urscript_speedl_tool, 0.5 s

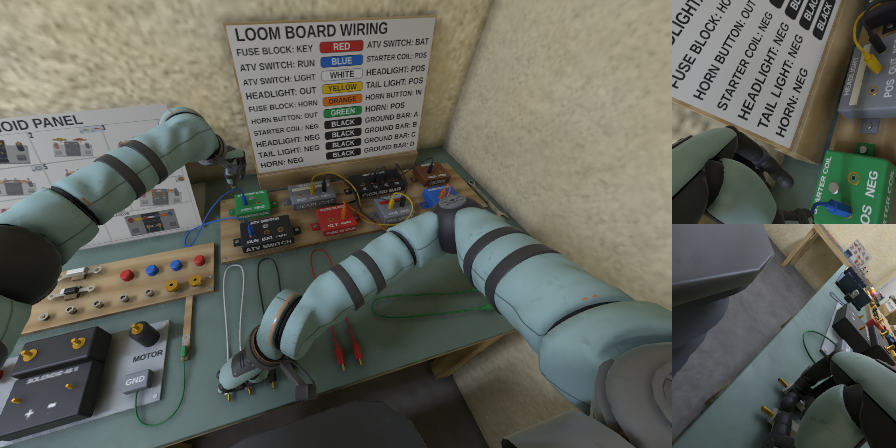R -140 542 107, -1 100 0, -96 -1 -28, 0, tips 15 33 86, 16 47 87, 5 37 54. L -229 422 519, -10 99 3, -24 1 -97, 13, tips 13 -22 104, 13 -57 105, 6 -37 63. Base. Head -16 43. Camera 545, 2 74 67, 100 -2 0

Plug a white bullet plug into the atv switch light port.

speedl(in_tool([0.000, -0.001, 0.001, 0.00, 0.00, 0.00]), a=5) # right
rq_move(252) # right
set_thumb([-0.001, 0.005, 0.002]) # right
set_index([0.001, -0.002, 0.000]) # right
set_middle([0.000, -0.002, 0.011]) # right
speedl(in_tool([0.000, 0.000, 0.000, 0.00, 0.00, 0.00]), a=5) # left
rq_move(216) # left
set_thumb([0.000, 0.000, 0.000]) # left
set_index([0.000, 0.000, 0.000]) # left
set_middle([0.000, 0.000, 0.000]) # left
set_base([0.000, 0.000, 0.000])
set_head([0.00, 0.00])
